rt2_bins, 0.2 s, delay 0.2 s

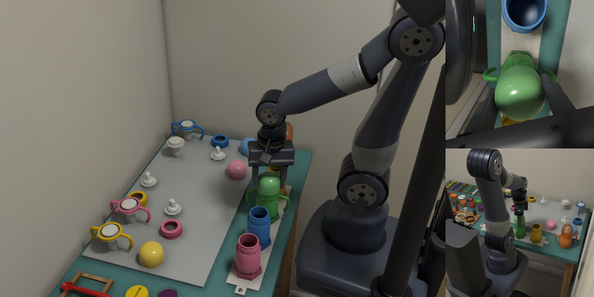R 285 29 123, 1 0 -100, 88 48 1, 57. Base. Camera -20 899 883, 37 -73 -58, -90 -44 -1

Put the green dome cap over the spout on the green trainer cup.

0 128 128 128 128 128 128 88 128 128 128
